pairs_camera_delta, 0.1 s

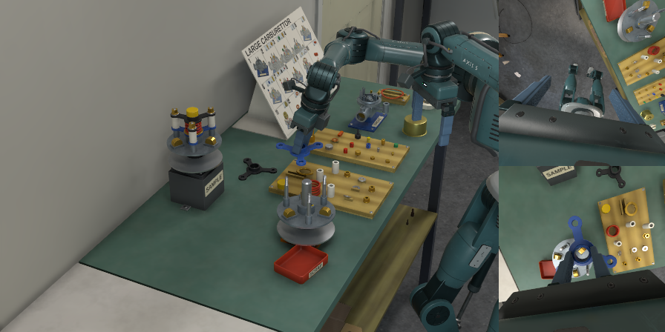R 130 -53 1940, -20 76 62, 51 -46 73, 33. L 394 -85 1677, 2 85 52, -29 -49 82, 110. Base. Camera 1198, -2 -85 -52

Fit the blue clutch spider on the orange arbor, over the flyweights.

R: position x=+8 y=+36 z=-38 rotation rx=-0.7 ry=-1.8 rz=-0.9 grip=-7 | L: position x=+0 y=+0 z=+0 | base forward=+0 left=+0 turn_left=+0.0
